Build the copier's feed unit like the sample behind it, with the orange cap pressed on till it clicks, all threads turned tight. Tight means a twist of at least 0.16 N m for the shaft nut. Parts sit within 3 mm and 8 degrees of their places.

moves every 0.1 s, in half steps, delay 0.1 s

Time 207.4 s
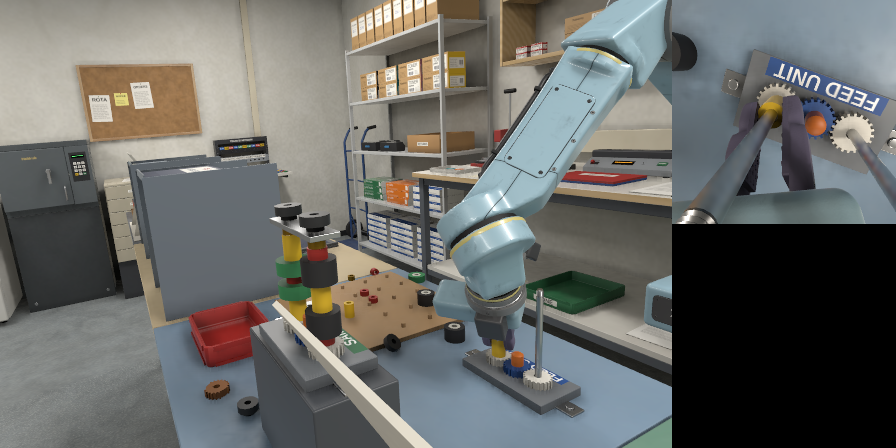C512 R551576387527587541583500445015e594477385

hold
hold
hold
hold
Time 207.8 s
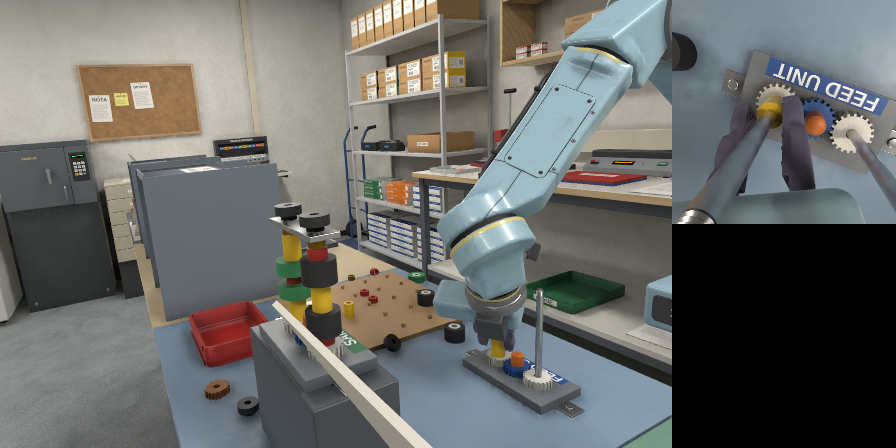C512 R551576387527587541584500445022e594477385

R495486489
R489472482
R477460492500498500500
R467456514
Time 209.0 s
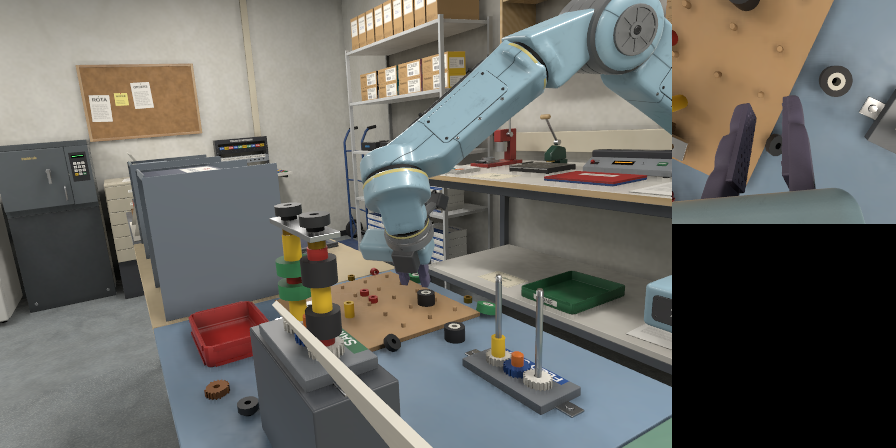C512 R527564419523587544589500454022e587478401

R449526596500492500500
R451528591501492502500
R460524572501494502500
R469518553501496502500
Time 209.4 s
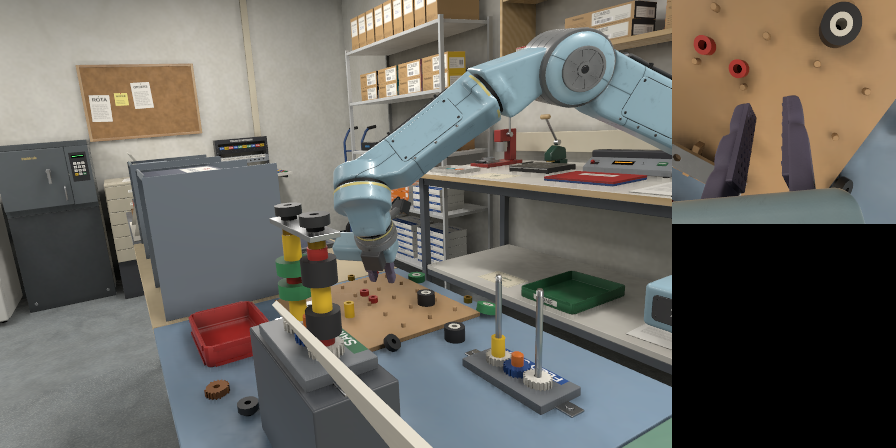C512 R516569439521587546591500459022e579486412

R485508527
hold
hold
hold
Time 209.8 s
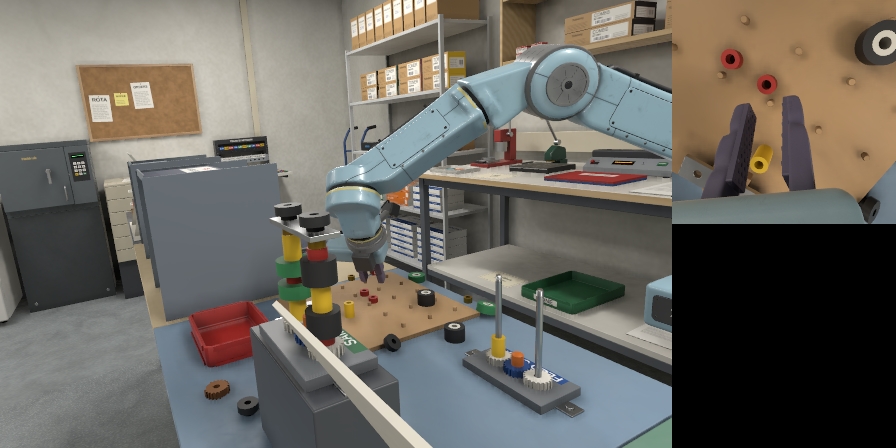C512 R514571444520587546592500460022e576491416

R499518513499500498500
R498534523
R499544525
R501540516
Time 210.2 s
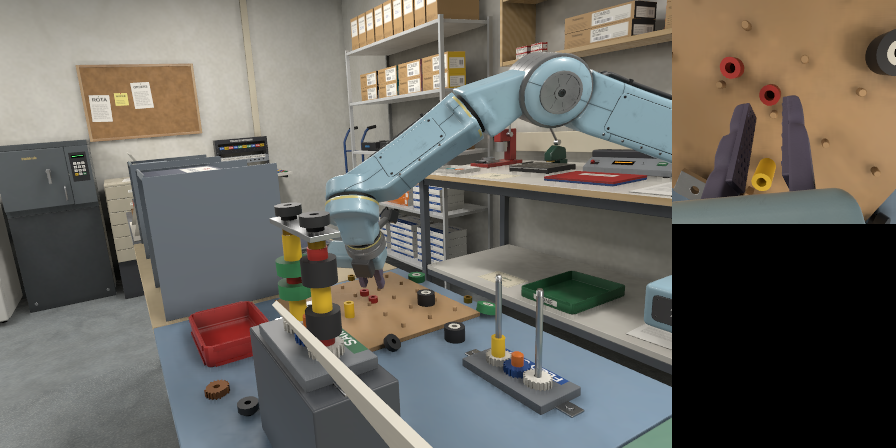C512 R513576447521587546592499460022e575493418

R500532506
R500524500
R500512500
R500504500
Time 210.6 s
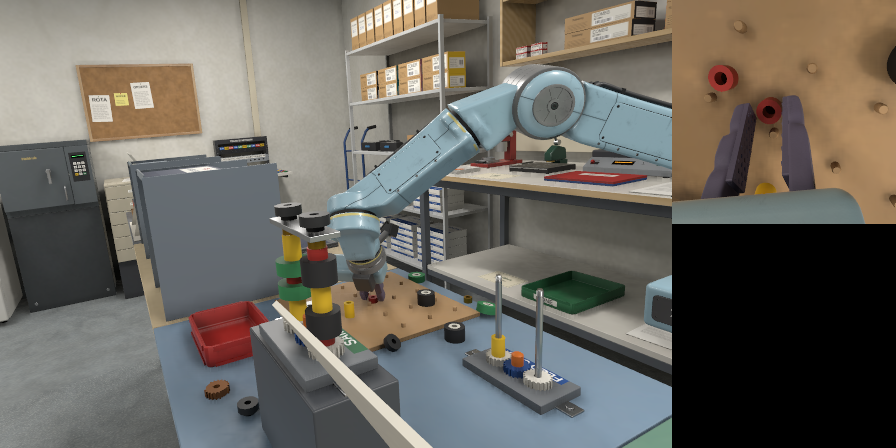C512 R514582449521587546592499460022e574497419

hold
hold
R500500500498500501478
hold
hold
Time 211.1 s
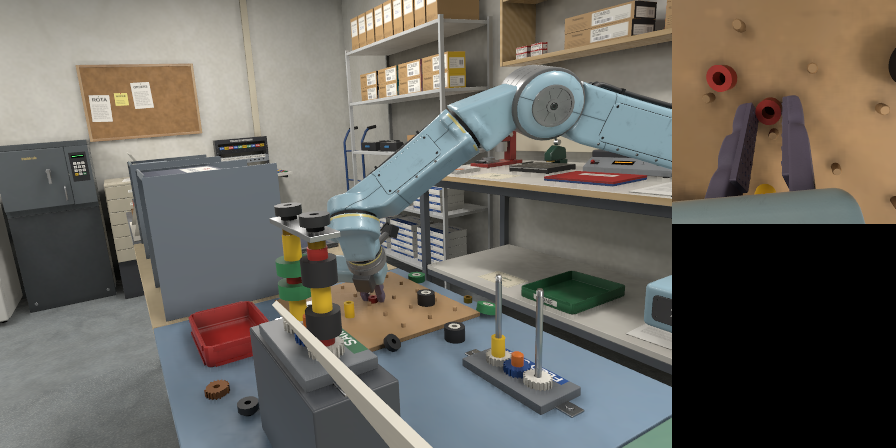C512 R513582449520587545592499460017e573497419

hold
hold
hold
hold
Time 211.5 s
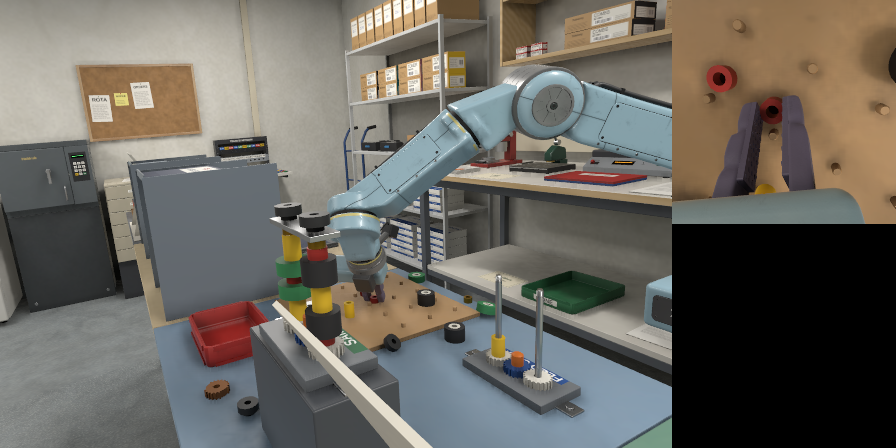C512 R513582449520587545592499460016e573497419

hold
R501476498
R507452488
R520442461
R535448434
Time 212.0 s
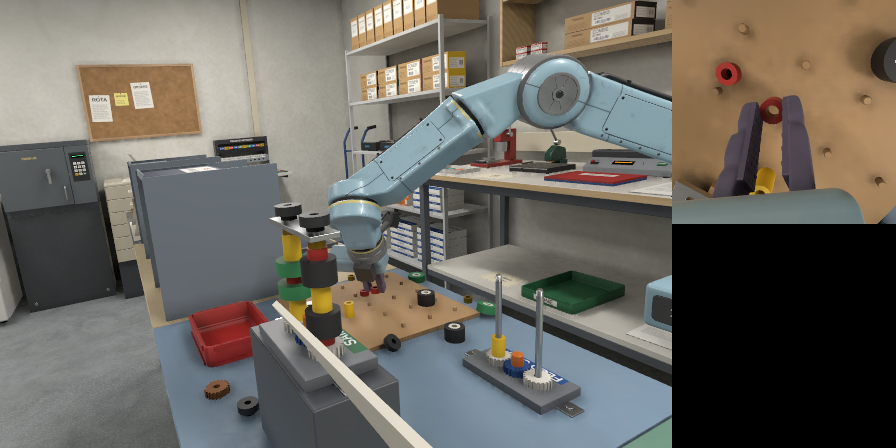C512 R515576447520587545592500460016e575493419

R546448414
R552446406
R551448404
R551448404501500498500
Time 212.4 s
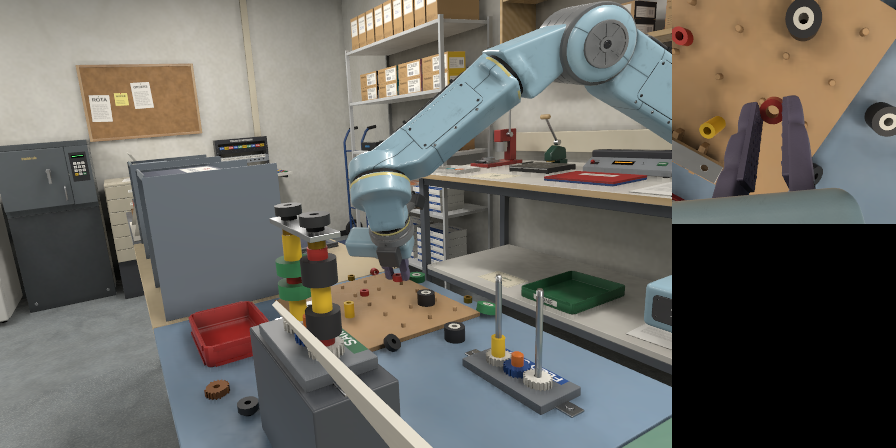C512 R524564428520587545592500460016e583480409

R553448403
R553448401499500498500
R551450402
R553456401
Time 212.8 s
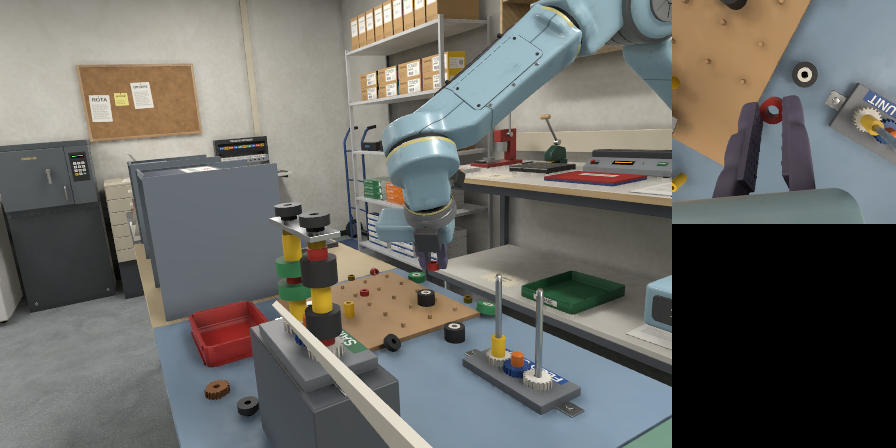C512 R537552405520587545592499460016e596468396

R554466399
R555476397
R555490395
R554498399
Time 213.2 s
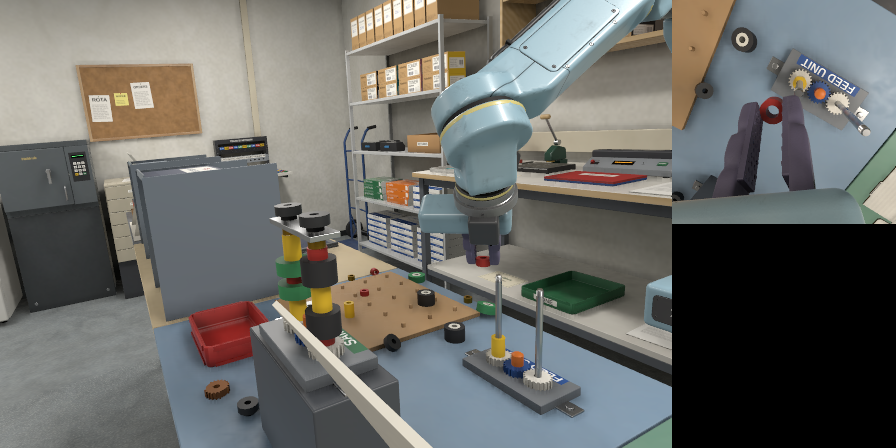C512 R547546385520587545592499460016e603464390

R545502418
R531504443
R516504470
R505502488
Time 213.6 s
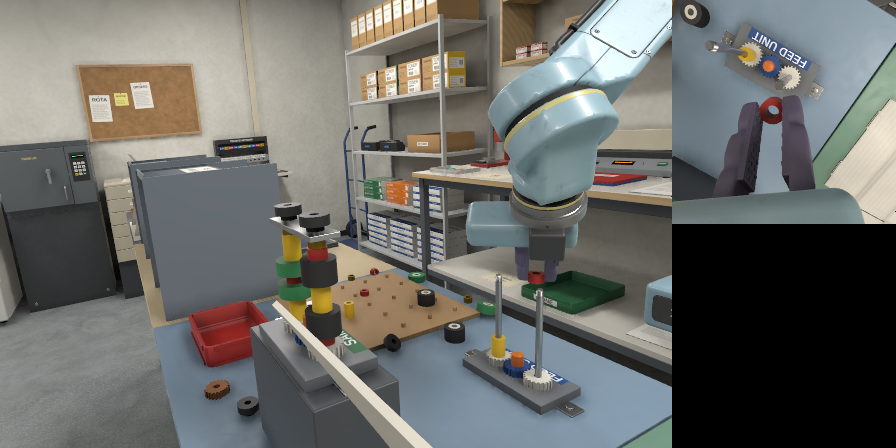C512 R556547369521587546592499460016e608464381

hold
hold
R504506515
R510510528
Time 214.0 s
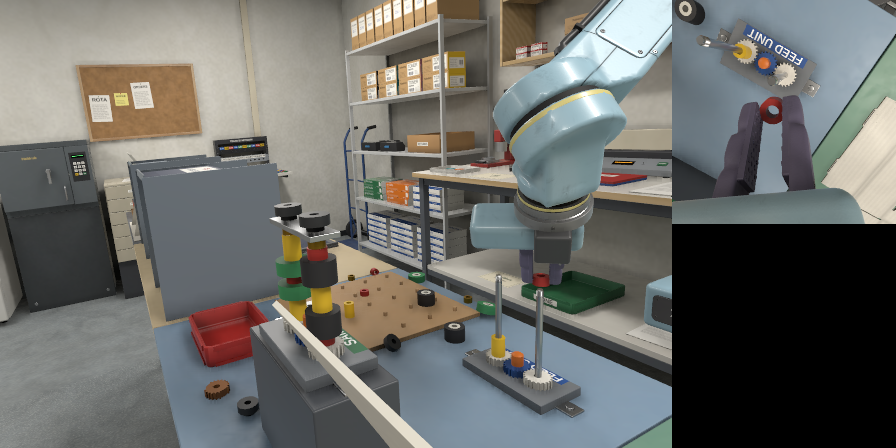C512 R556547369521587545592499460016e608464381

R510512526
R505512511
R501514502
R500516500
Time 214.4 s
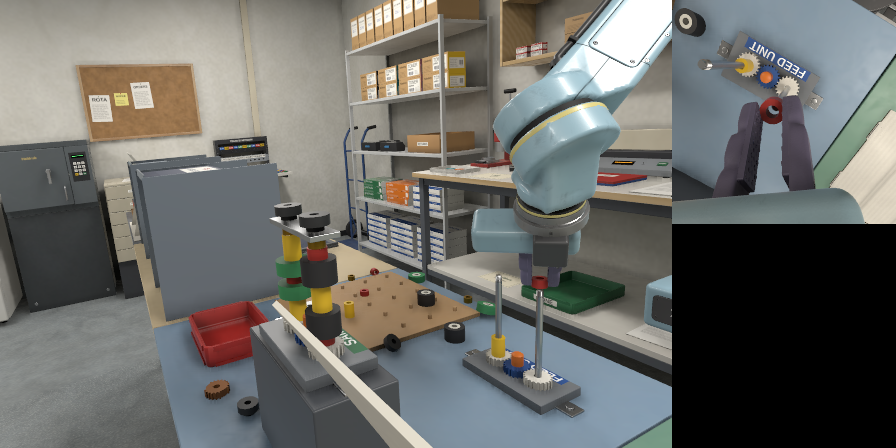C512 R558550373521587545592499460016e608463383

R500520500
R500524500
R500540500
R500566500
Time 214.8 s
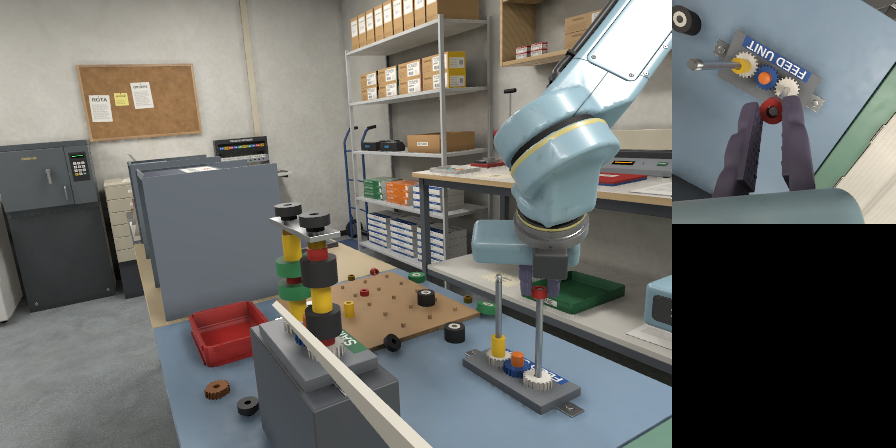C512 R558553373520587545592500460016e607464382

R500592500
R500576500
R500570500
R500566500
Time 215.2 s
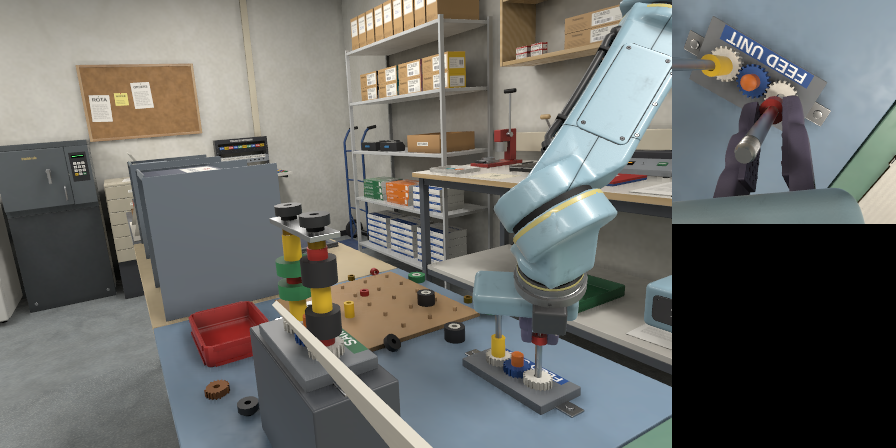C512 R558570373521587545592499460015e602471379

R500548500
R499528498
R500512500
R500502500
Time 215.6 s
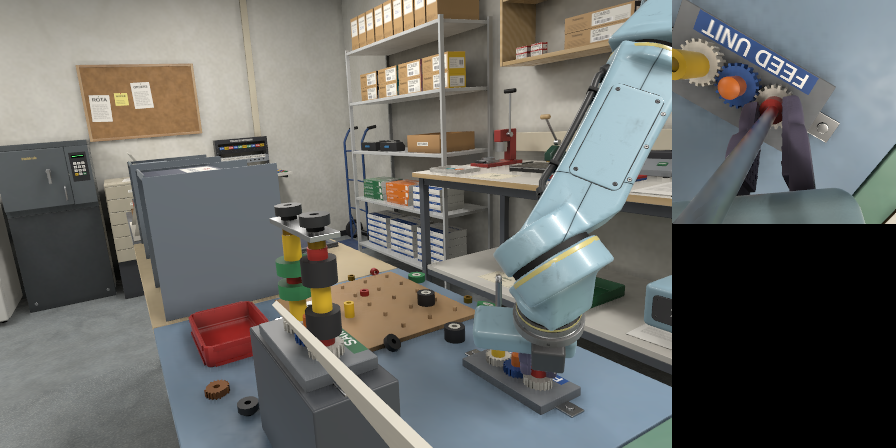C512 R558579373521587545592499460015e598477377

hold
hold
R500500500499500498510
R500500500500500500506
R500500500500500500500
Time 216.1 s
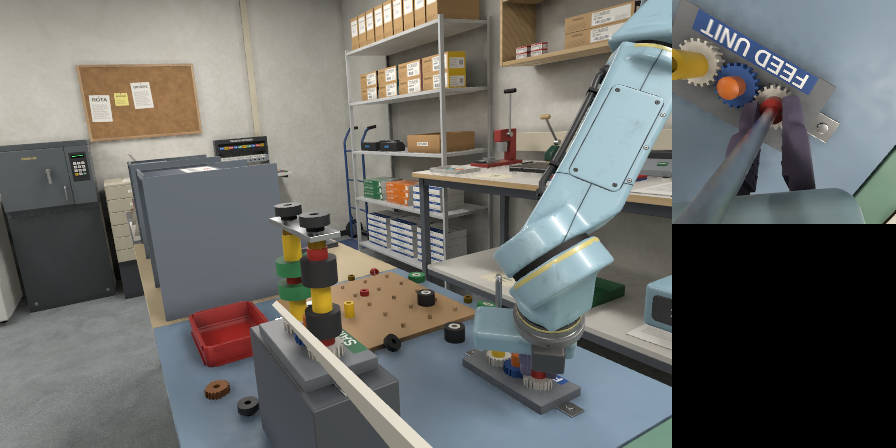C512 R558579373521587545592499460016e598477377

hold
hold
hold
R497486490
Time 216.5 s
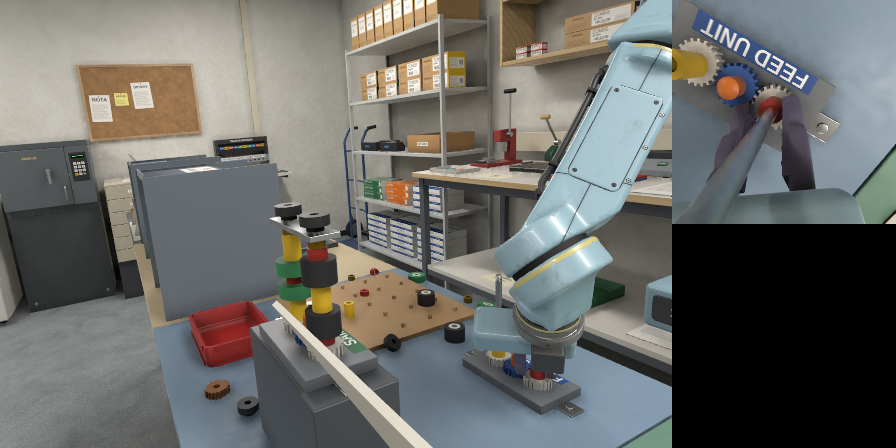C512 R558579373521587545592499460022e598477377

R491472482
R476462482500506500500
R461462495500516500500
R441474527500530500500
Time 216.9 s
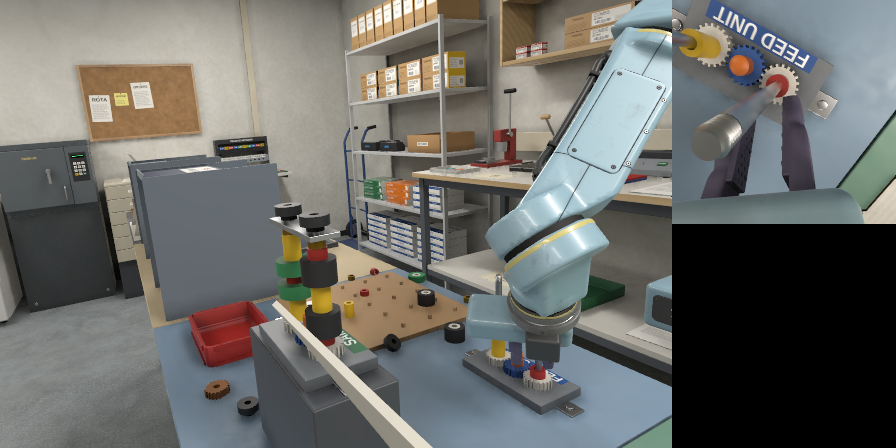C512 R553572370523587544589499455022e598477378

R429488558500542500516
R432498582500550500500
R449502592500550500500
R473506600502550499500
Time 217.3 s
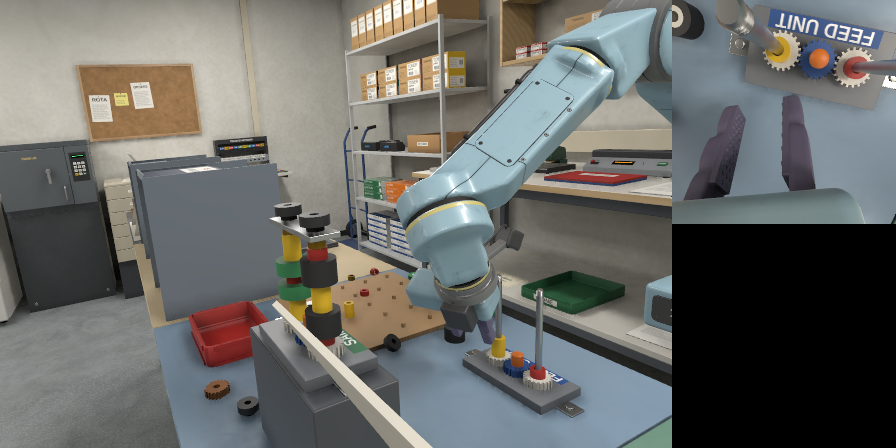C512 R541570383535587535572499431036e590482385

R490508596502546499500
R502508579501536502500
R507506558501526502500
R504504528500514500500
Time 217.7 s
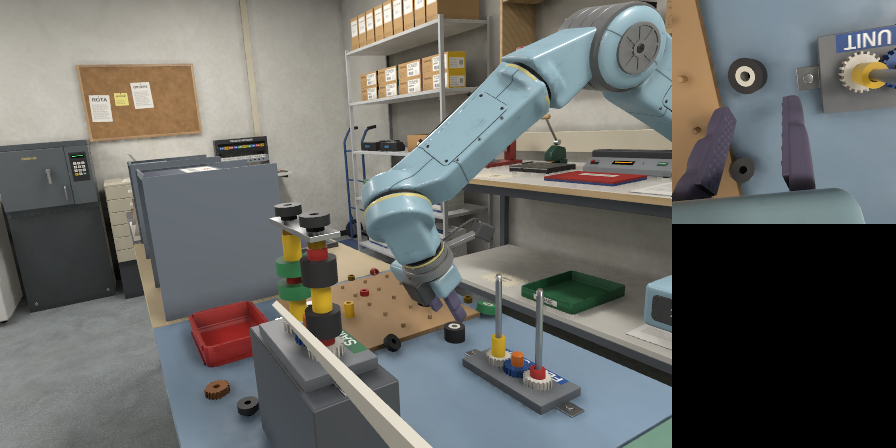C512 R539572402544587524548500412038e584483397

hold
hold
hold
hold
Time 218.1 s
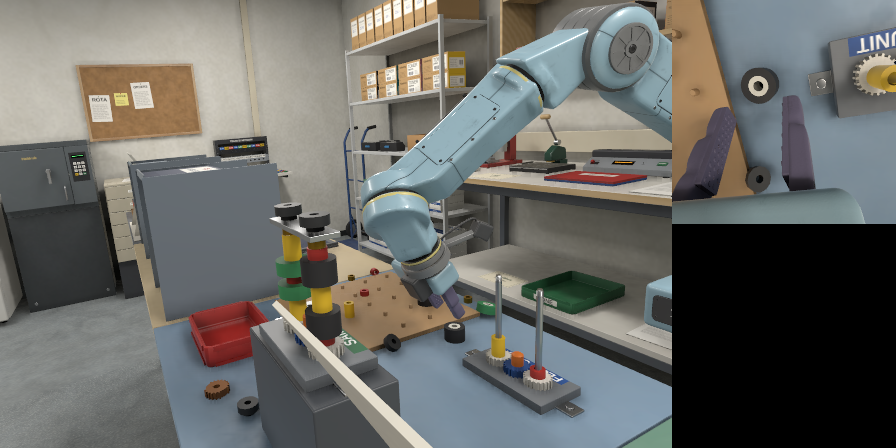C512 R539572404545587522544500410038e584483399

R509516510
R518532518
R516540518
R509540510
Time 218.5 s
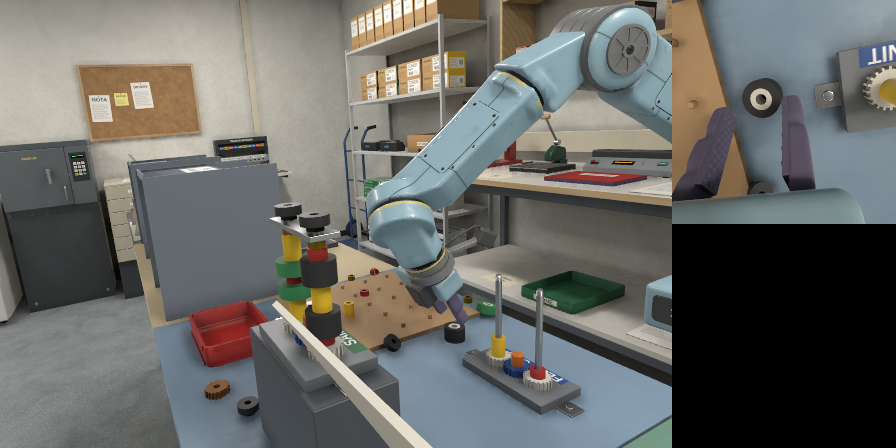C512 R541576407545587522544500410038e584483400

R506532505
R502522501
R500512500
hold
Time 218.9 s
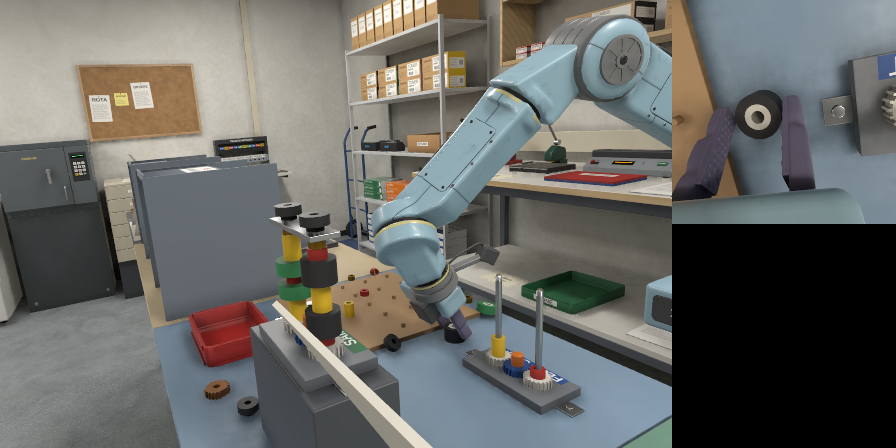C512 R542582407545587522544500410038e582486400

hold
hold
R500500500501500502462
hold
hold
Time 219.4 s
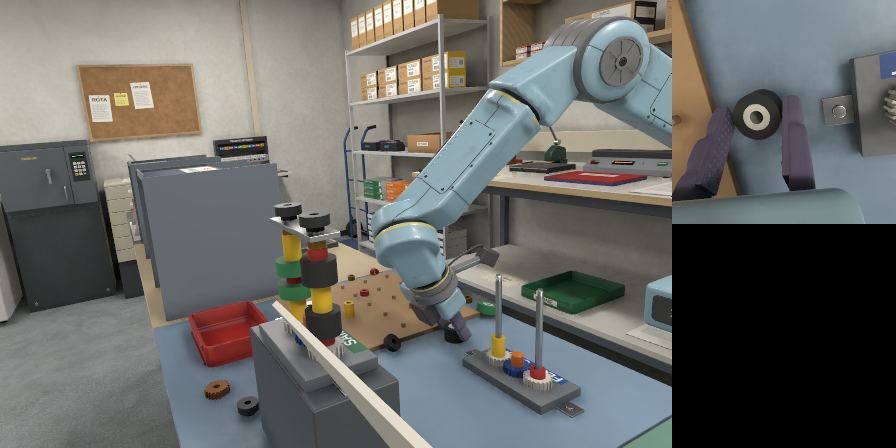C512 R542583407544587522545500410037e582486400

hold
hold
hold
hold
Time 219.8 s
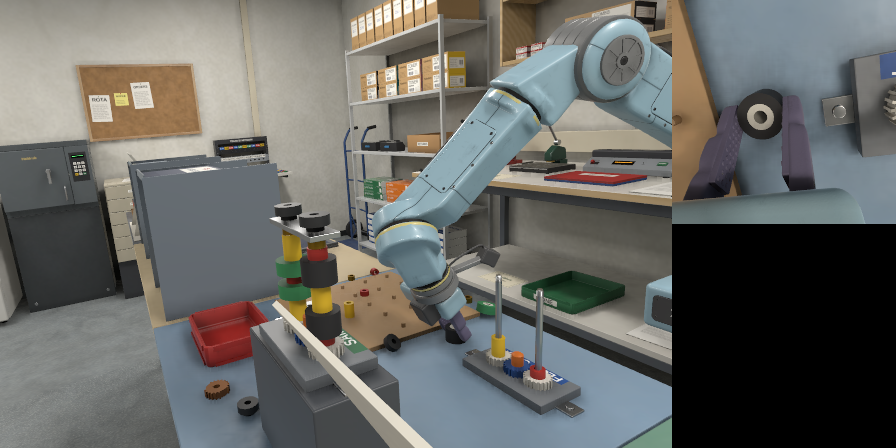C512 R542583407544587522544500410030e582486400

hold
R499476498
R497452490
R491440467
R483438440499498498500
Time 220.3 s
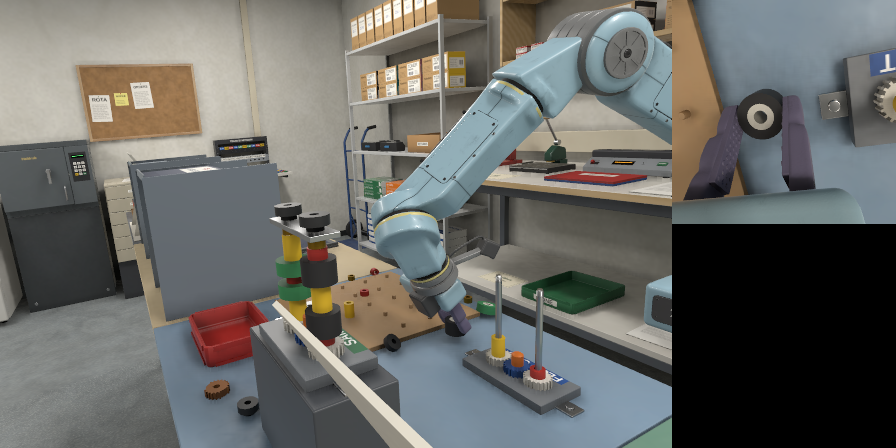C512 R542578407544587522544500410030e584483400

R481434420
R489430412
R507430408
R526432411
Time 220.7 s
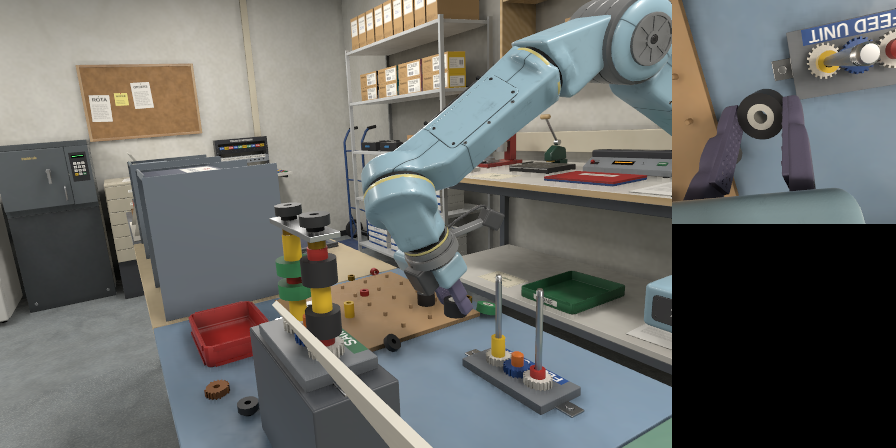C512 R539562388544587522545500411030e588480392

R545436418
R556442428
R552454443499500498500
R540466459
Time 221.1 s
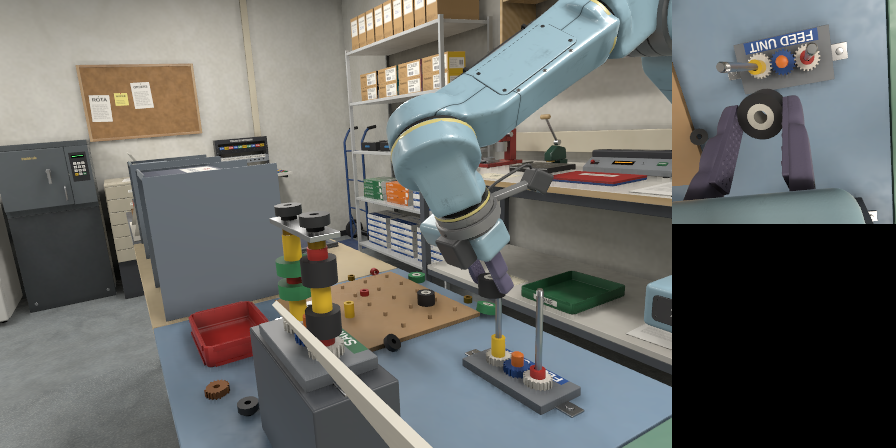C512 R549548372544587522545500411030e597472386

R521484479
hold
hold
hold
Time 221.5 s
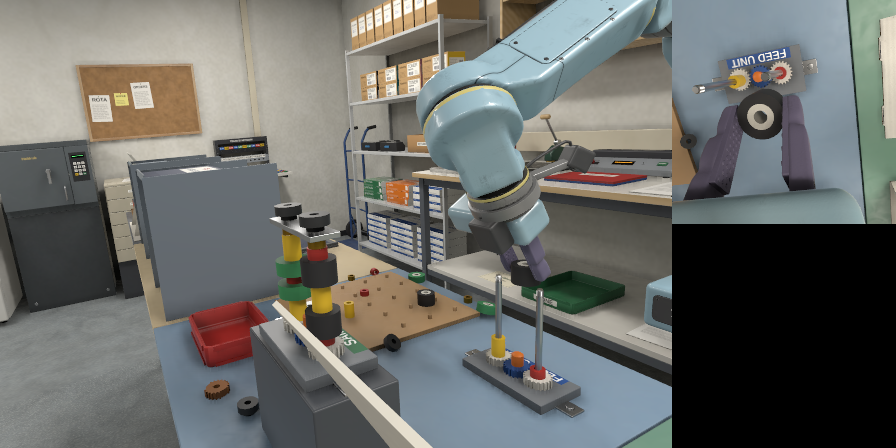C512 R552545368545587522545499411030e599470385

R519506509
R536512517501500502500
R532512516
R512512507
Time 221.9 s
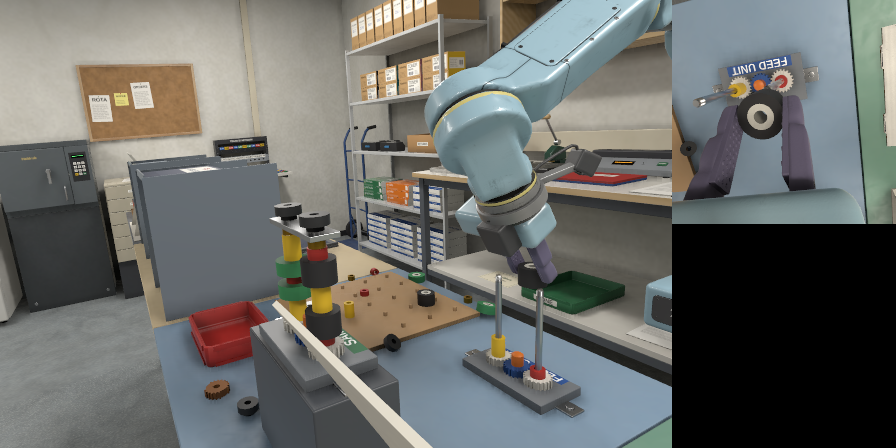C512 R556547370545587522545500411030e602467386

R502514501
R500516500
R500516500
R499520498
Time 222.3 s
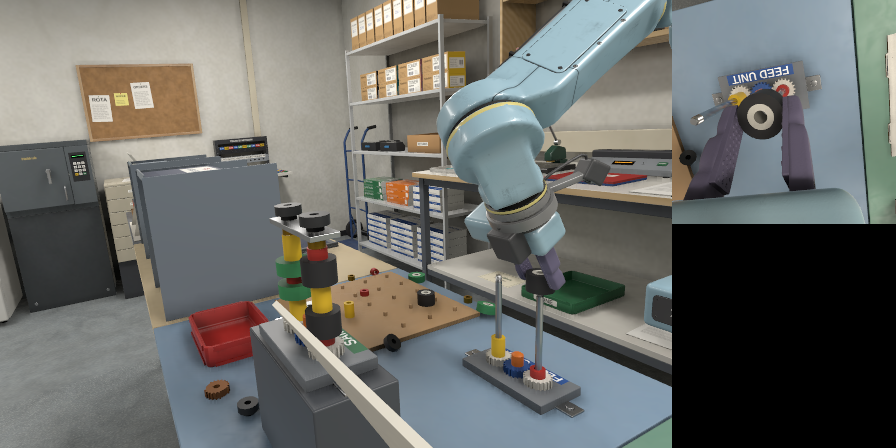C512 R558550370544587522545500411030e602467386

R500536500
R500552500
R498566501
R500570500
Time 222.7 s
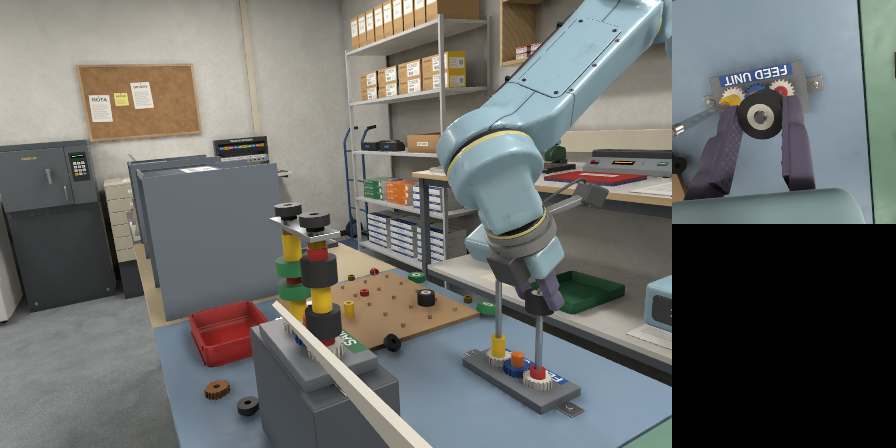C512 R558557370544587522545500411030e600470384

R500566500e482534480
R500560500
R499542498
R500526500
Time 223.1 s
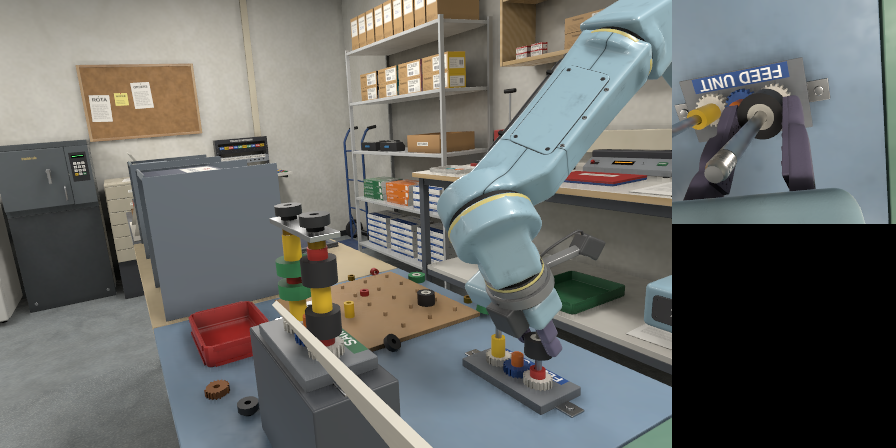C512 R558573370545587522545500411030e595478381

R500510500
hold
hold
R500500500500500500510
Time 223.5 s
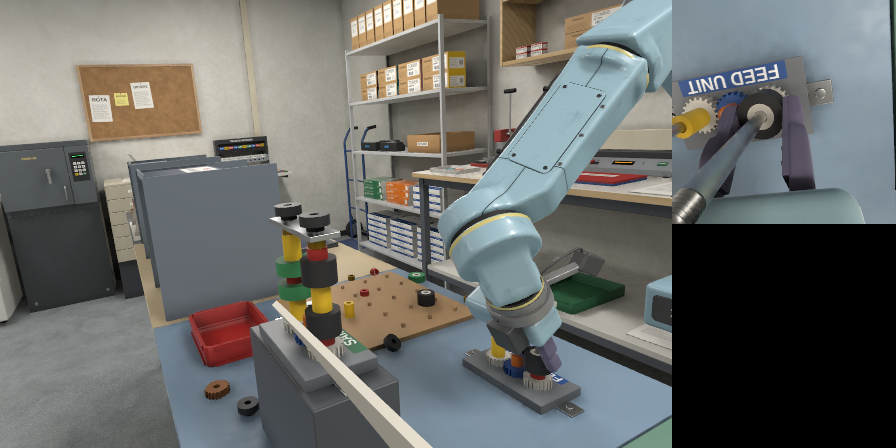C512 R558575370544587522545500411030e595479380

R500500500500500500505
hold
hold
hold
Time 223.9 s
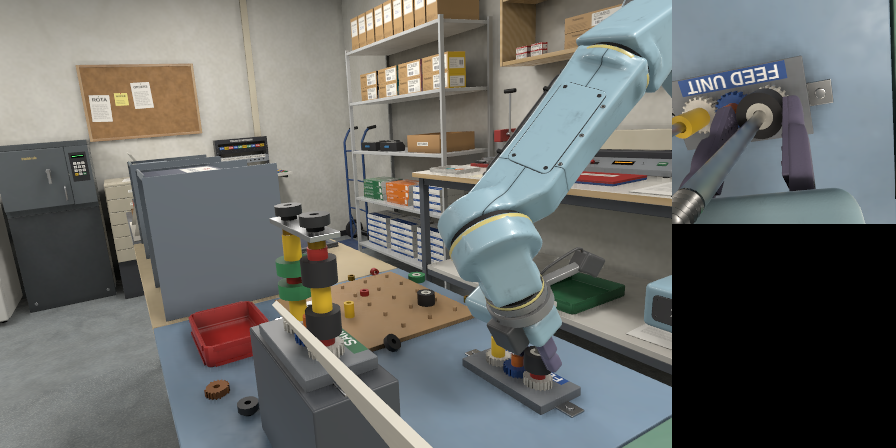C512 R558575370544587522545500411035e595479380

hold
R490486495
R482470489
R487452489
R501438496499500502500
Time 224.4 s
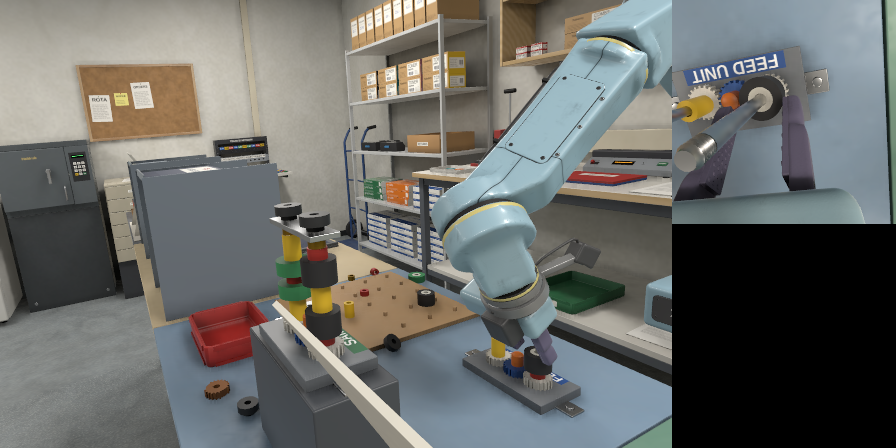C512 R556570369544587522545500411035e595478381

R528432519496500507500
R551438546495500510506
R547462576495500512500
R526494597495502512500
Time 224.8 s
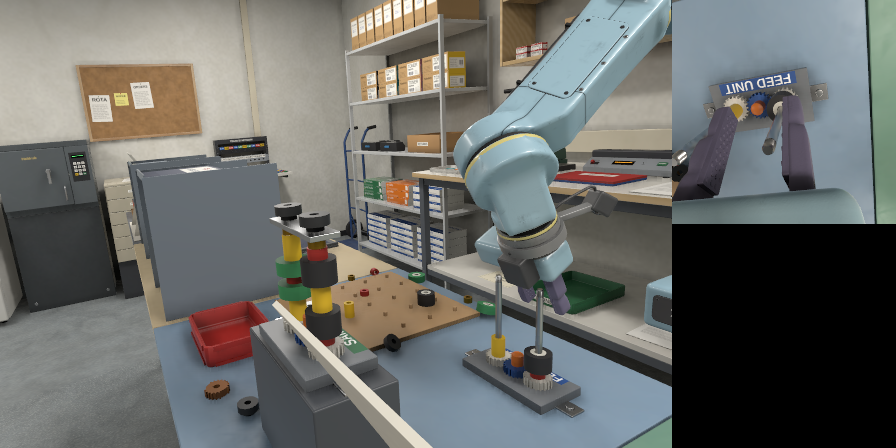C512 R563557378538590519545500411041e606462388

R506520607495502510500
R496532607496500509500
R493538604496500509500
R491538605496500509500
